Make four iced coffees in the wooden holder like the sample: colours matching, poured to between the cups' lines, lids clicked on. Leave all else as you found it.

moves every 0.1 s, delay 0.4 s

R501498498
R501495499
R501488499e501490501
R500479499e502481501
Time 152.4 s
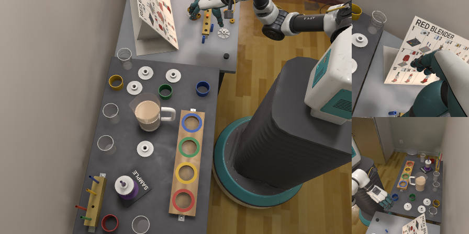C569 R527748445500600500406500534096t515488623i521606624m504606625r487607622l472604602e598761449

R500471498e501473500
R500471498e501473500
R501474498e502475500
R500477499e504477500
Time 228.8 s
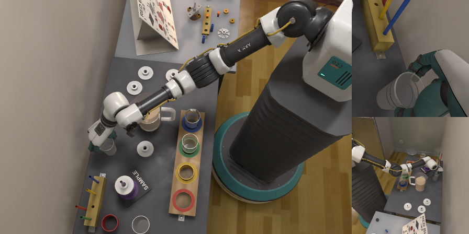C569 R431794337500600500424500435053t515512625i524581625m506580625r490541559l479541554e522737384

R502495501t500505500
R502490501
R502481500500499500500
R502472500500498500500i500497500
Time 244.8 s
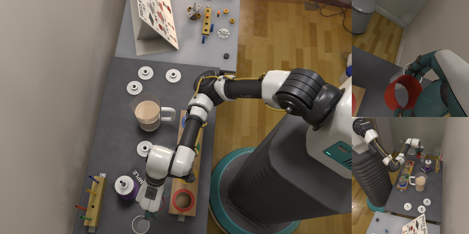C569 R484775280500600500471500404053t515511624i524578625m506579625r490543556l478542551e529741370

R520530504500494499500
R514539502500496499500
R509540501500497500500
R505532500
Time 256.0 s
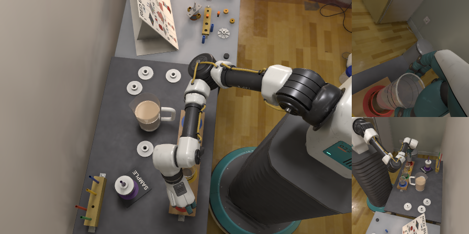C569 R506776285500600500542500409053t515513625i523580625m506581625r490541560l478540554e524730379

hold
R500499498
hold
Rt499506499i500497500m500497499r500500499
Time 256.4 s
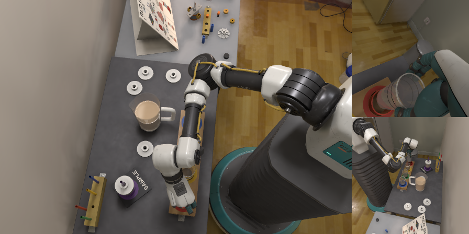C569 R506776285500600500542500409053t515513625i523580625m506581625r490541560l478540554e524730379

hold
hold
R501501500500500501500
R501504500500500502500
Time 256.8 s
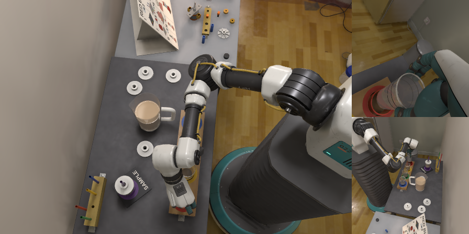C569 R505776285500600500542500409053t515513625i523580625m506581625r490541560l478540554e524731379

R502509500500500503500
R502513500501500503500t500505500i500498500
R501515500
R501515500500500501500
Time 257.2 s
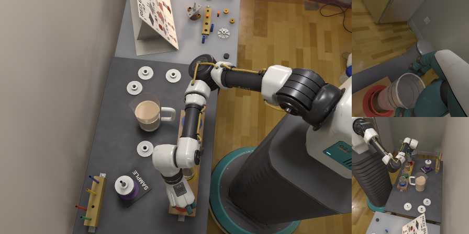C569 R505777285500600500542500409053t514513624i524580625m506581625r490541559l478540554e524731379

R500519500
R501523500t501506500
R501521499t501507500
R501514498t501505500
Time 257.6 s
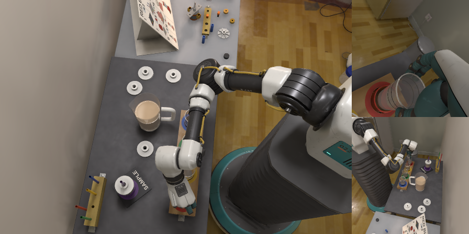C569 R505782286497600500542502409053t514512624i524580625m506581625r490541559l478540554e528736378

R501506499t500501500i500499500m500499500
Rt499499500i500501500m500501500
Rt499496500i500503500m500503500
Rt500495500i500506500m500506500
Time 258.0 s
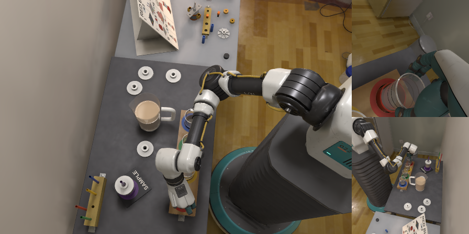C569 R506790286497600500542501409053t515513624i524580625m506581625r490541559l478540554e534742375

Rt500494500i500507500m500507500r500500502l500500502
Rt501496500m500504500r500500503
Rr500500504
Rl500500502
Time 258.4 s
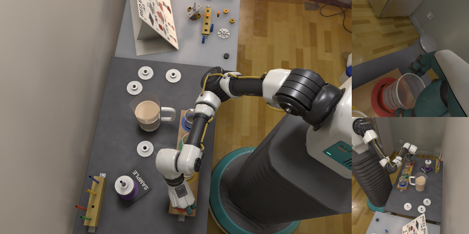C569 R506792286496600500542501409057t514510625i524582625m506583625r490541559l478540554e535744375

Rr500500502
Rr500500502l500500502
hold
Rr500500502
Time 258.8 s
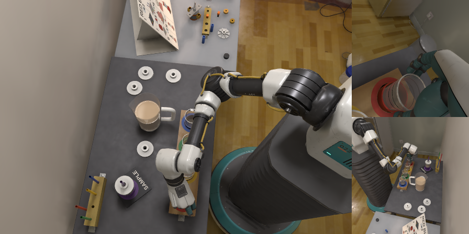C569 R506792286496600500542501409067t515506625i524588625m506588625r490541562l478540556e535744375

Rr500499501
R500497499r500499501l501499501
R500493499r500499501
R501486499
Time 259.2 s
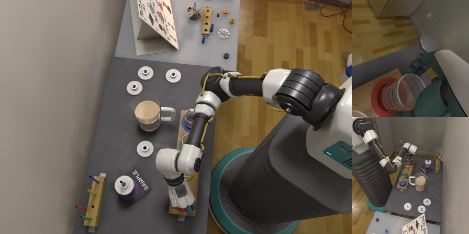C569 R506792286496600500542501409068t515505625i524588625m506588625r490541564l478540558e535744375

R501480499l500499501
R501478499
R501482499
R501489499
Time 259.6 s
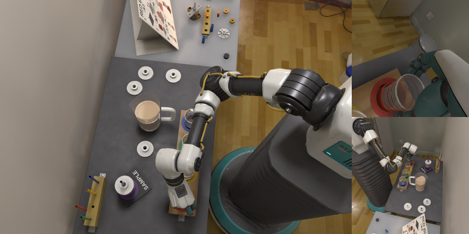C569 R505790286496600500542501409068t515505625i524588625m506588625r490540566l479540559e535743375

R501495499
hold
hold
hold
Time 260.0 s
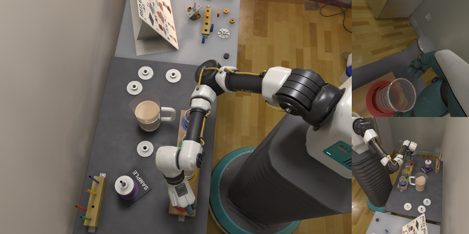C569 R506783286496600500542501409068t515505625i524588625m506588625r490540566l478539560e530738378

Rt500495500i500507499m500503500r500500501
Rt499481497i499521494m499514497r499502514l501500505
Rt499470492i498534487m499528492r497524541l499508530
Rt501468486i497533484m498536486r496566545l495542545
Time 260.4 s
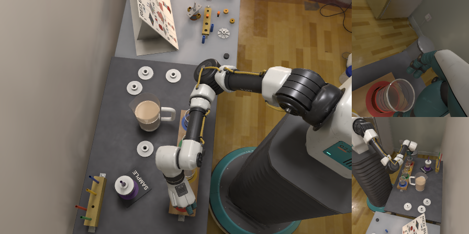C569 R506783286496600500542501409068t515505625i524588625m506588625r490540566l478539560e529737378

Rt501475484i498522487m498526488r497586524l489578525
Rt500486488r500568500l489576498
Rt500494494i500504497m499507495r502528492l495545483
Rt500498498m500504497r501511493l501514488
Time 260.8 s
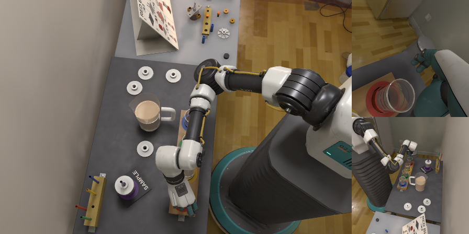C569 R506783286496600500542501409096t514483621i523614617m506607621r489548595l479539578e529737378

Rl502507492
Rr500505497 B497499500
Rl500503496 B490497501
R501498500l500501499 B482494502
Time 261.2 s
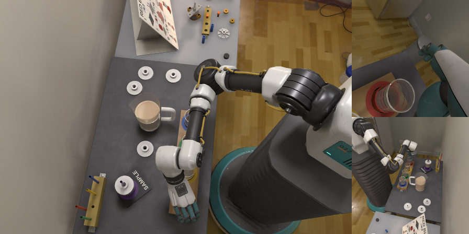C569 R506783286496600500542501409096t515464607i521629607m504629610r488625608l468620590e529737378

B475491502
B468489502
B462487503
B457485504
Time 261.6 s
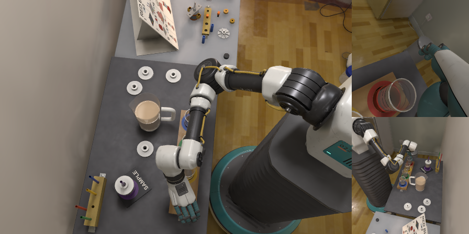C569 R506783287497600500542502409096t515464607i521630607m504630608r488631604l469625584e530737379

B453484504
B449483504
B447482504
B447482505
